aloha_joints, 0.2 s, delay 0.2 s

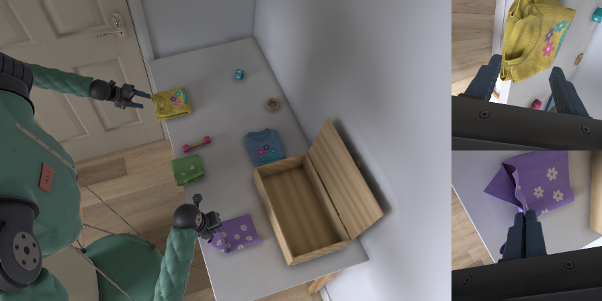R joints 12 38 -50 127 12 -90 -32, 533 -126 894, 41 0 -91, 91 1 41, 2. L joints -56 48 15 122 7 -21 133, 394 555 854, 77 0 -64, 64 1 77, 60. Torso joints 891. Base. Camera 451 -537 2155, 14 49 -86, 96 -29 -1
[-0.979, 0.831, 0.259, 2.127, 0.125, -0.369, 2.318, 0.55, 0.212, 0.656, -0.878, 2.223, 0.217, -1.567, -0.551, 0.02, 0.891, 0.000, 0.000, 0.000]

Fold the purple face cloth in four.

[-0.981, 0.830, 0.260, 2.128, 0.125, -0.368, 2.318, 0.55, 0.334, 0.581, -0.805, 2.082, 0.555, -1.759, -0.632, 0.00, 0.891, 0.000, 0.000, 0.000]
